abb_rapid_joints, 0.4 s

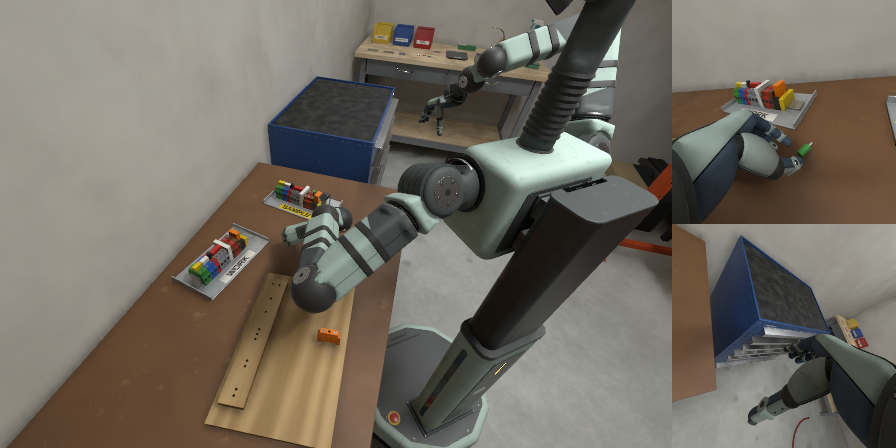R joints 150 19 54 123 55 -4 8, 460 -87 278, 0 0 -100, 100 0 0, 81, tips 13 -10 103, 18 89 104, 3 89 105, -11 90 102. L joints 150 120 8 133 47 88 4, 360 428 36, 59 7 -80, 3 -100 -6, 11, tips 12 -23 105, 13 -55 106, 5 -37 63, -8 -33 55. Torso joints 780. Base. Camera -310 594 718, 67 -31 -68, -38 -92 5
T_ROB_R: MoveAbsJ [149.9,18.9,53.8,122.5,55.1,-4.1,7.9], vmax, fine, tool0;
T_ROB_R: g_MoveTo 80.6;
T_ROB_R: Set_thumb [12.5,-10.3,103.3];
T_ROB_R: Set_index [17.8,89.0,104.3];
T_ROB_R: Set_middle [3.3,89.5,105.3];
T_ROB_R: Set_ring [-10.5,89.9,102.2];
T_ROB_L: MoveAbsJ [149.9,119.8,8.0,132.8,46.7,87.7,3.6], vmax, fine, tool0;
T_ROB_L: g_MoveTo 10.9;
T_ROB_L: Set_thumb [12.4,-22.6,104.8];
T_ROB_L: Set_index [12.9,-55.3,105.7];
T_ROB_L: Set_middle [5.4,-36.9,62.5];
T_ROB_L: Set_ring [-8.3,-33.5,55.3];
Set_torso [779.6];
Set_base [0.0,0.0,0.0];

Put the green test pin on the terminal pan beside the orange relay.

T_ROB_R: MoveAbsJ [149.8,18.8,53.8,122.5,55.1,-4.0,8.0], vmax, fine, tool0;
T_ROB_L: MoveAbsJ [156.0,126.9,2.9,130.8,41.6,97.2,2.9], vmax, fine, tool0;
T_ROB_L: g_MoveTo 10.8;
T_ROB_L: Set_thumb [12.6,-23.0,104.8];
T_ROB_L: Set_index [12.8,-55.2,105.7];
T_ROB_L: Set_middle [5.4,-36.9,62.7];
T_ROB_L: Set_ring [-8.3,-33.5,55.4];
